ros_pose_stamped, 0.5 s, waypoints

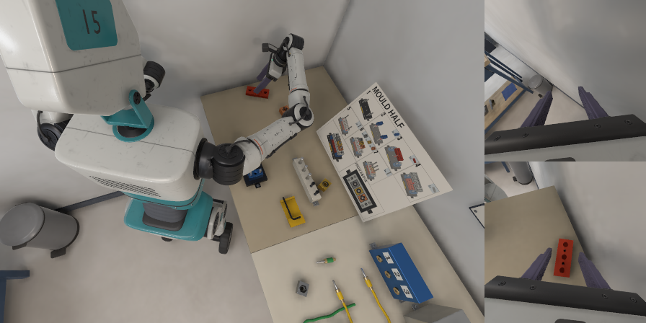R 583 -252 943, 0 44 -90, 100 1 0, 68. L 274 227 1066, 1 73 -69, 96 -21 -20, 67. Base. Camera -198 -326 1780, 41 7 -91, 20 -98 1
right_pose: {position: {x: 0.5829, y: -0.2521, z: 0.9426}, orientation: {x: -0.685, y: -0.692, z: -0.162, w: 0.160}}
right_gripper: {position: 0.0685}
left_pose: {position: {x: 0.2741, y: 0.2273, z: 1.0661}, orientation: {x: -0.740, y: -0.544, z: -0.240, w: 0.314}}
left_gripper: {position: 0.0667}
base: {forward: 0.0000, left: 0.0000, turn_left: 0.000}

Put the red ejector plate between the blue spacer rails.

right_pose: {position: {x: 0.5828, y: -0.2531, z: 0.9081}, orientation: {x: -0.686, y: -0.691, z: -0.160, w: 0.164}}
base: {forward: -0.0002, left: 0.0000, turn_left: 0.000}
